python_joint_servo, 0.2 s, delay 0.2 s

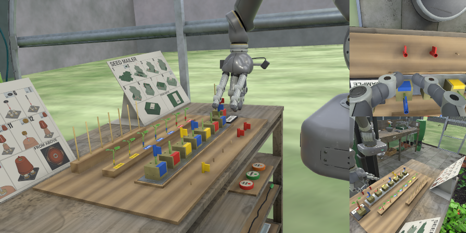R joints 38 37 2 94 -10 62 -157, 533 -317 101, 1 12 -99, -17 98 12, 13, tips 0 -19 175, 30 124 157, 0 17 178, -30 125 157. Torso joints 813. Camera -17 679 381, 62 -74 -26, -78 -62 -8
arm.servo_j([0.663, 0.647, 0.030, 1.641, -0.182, 1.079, -2.741])
arm.gripper.move(0.013)
arm.move_thumb(0.000, -0.019, 0.175)
arm.move_index(0.030, 0.124, 0.157)
arm.move_middle(0.000, 0.017, 0.178)
arm.move_ring(-0.030, 0.125, 0.157)
torso.move(0.813)

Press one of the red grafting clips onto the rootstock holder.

arm.servo_j([0.712, 0.641, 0.019, 1.751, -0.109, 0.953, -2.794])
arm.gripper.move(0.014)
arm.move_middle(0.000, 0.018, 0.178)
